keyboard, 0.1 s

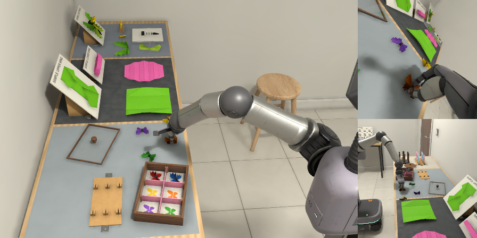R -3 967 1089, 0 100 2, -17 -2 99, 2, tips 13 28 105, 13 49 105, 6 37 62, -8 34 55. Base. Camera 982, 2 62 78, 100 -3 0

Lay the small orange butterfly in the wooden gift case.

> r6 x1 thumb 0 1 -1
